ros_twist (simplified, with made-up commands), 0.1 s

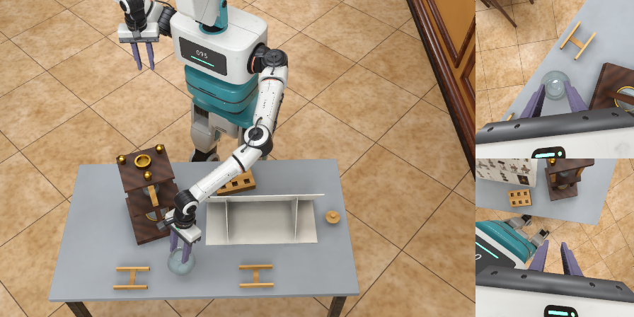R 291 -140 505, 0 0 -100, 56 -83 0, 32. L 679 249 130, 25 -5 -97, -20 -98 0, 49. Base. Camera 1207 873 1655, -51 -35 -79, -55 84 -2

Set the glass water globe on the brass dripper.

right_twist: {linear: {x: 0.000, y: 0.000, z: 0.000}, angular: {x: 0.00, y: 0.00, z: 0.00}}
right_gripper: {position: 0.032}
left_twist: {linear: {x: -0.013, y: -0.005, z: 0.201}, angular: {x: -0.06, y: -0.04, z: -0.24}}
left_gripper: {position: 0.039}
cmd_vel: {linear: {x: 0.000, y: 0.000}, angular: {z: 0.00}}
